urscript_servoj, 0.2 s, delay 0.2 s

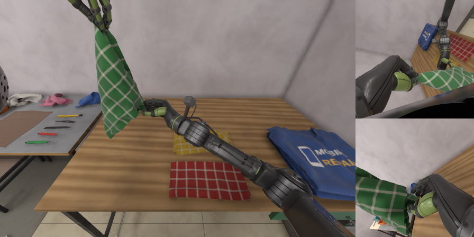R joints 56 18 -58 103 15 -31 130, 549 128 1028, 10 100 0, 100 -10 1, 29, tips 15 25 124, 21 69 126, 4 69 125, -12 70 121, -28 72 109. L joints 117 22 -37 40 95 -113 -68, 536 193 1280, 41 -14 -90, 16 98 -8, 0, tips 12 -45 123, 22 -48 125, 5 -53 128, -13 -47 122, -28 -49 109. Torso joints 311. Base. Head 0 36. Camera 125 1 1295, 80 0 -60, 0 -100 0
servoj([0.9785, 0.3223, -1.0084, 1.8042, 0.2624, -0.5462, 2.2701]) # right
rq_move(177) # right
set_thumb([0.015, 0.025, 0.124]) # right
set_index([0.021, 0.069, 0.126]) # right
set_middle([0.004, 0.069, 0.125]) # right
set_ring([-0.012, 0.070, 0.121]) # right
set_little([-0.028, 0.072, 0.109]) # right
servoj([2.0423, 0.3832, -0.6379, 0.6927, 1.6502, -1.9750, -1.1797]) # left
rq_move(255) # left
set_thumb([0.012, -0.045, 0.123]) # left
set_index([0.022, -0.048, 0.125]) # left
set_middle([0.005, -0.053, 0.128]) # left
set_ring([-0.013, -0.047, 0.122]) # left
set_little([-0.028, -0.049, 0.109]) # left
set_torso([0.311])
set_base([0.000, 0.000, 0.0000])
set_head([0.0005, 0.6284])

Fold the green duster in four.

servoj([0.9786, 0.3078, -1.0077, 1.7952, 0.2562, -0.5516, 2.2679]) # right
rq_move(178) # right
set_thumb([0.015, 0.024, 0.124]) # right
servoj([2.0427, 0.3829, -0.6379, 0.6916, 1.6506, -1.9759, -1.1816]) # left
set_thumb([0.020, -0.083, 0.100]) # left
set_index([0.018, -0.027, 0.113]) # left
set_middle([0.005, -0.036, 0.118]) # left
set_little([-0.028, -0.048, 0.109]) # left
set_base([0.000, 0.000, 0.0003])
set_head([0.0005, 0.6302])
